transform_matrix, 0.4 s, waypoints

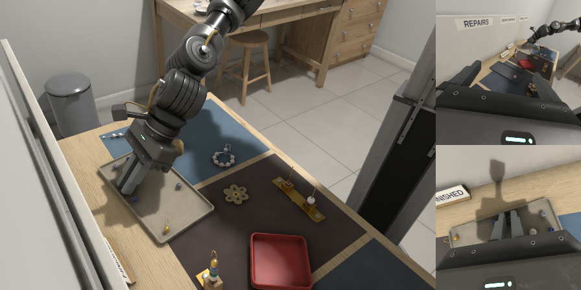R 602 -409 20, 59 -17 -79, -27 -96 0, 12. L 604 259 214, 24 -94 -24, -97 -23 -7, 110. Base. Camera 842 -10 507, -61 -46 -65, -63 77 4
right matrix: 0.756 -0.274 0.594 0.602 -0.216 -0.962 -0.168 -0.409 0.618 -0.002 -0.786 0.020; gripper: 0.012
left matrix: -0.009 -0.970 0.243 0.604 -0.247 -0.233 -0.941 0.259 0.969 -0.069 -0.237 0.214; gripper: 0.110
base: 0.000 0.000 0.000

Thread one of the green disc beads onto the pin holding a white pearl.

right matrix: 0.752 -0.158 0.640 0.583 -0.121 -0.987 -0.102 -0.369 0.648 -0.001 -0.762 0.075; gripper: 0.000
left matrix: -0.010 -0.970 0.243 0.605 -0.247 -0.233 -0.941 0.259 0.969 -0.069 -0.237 0.213
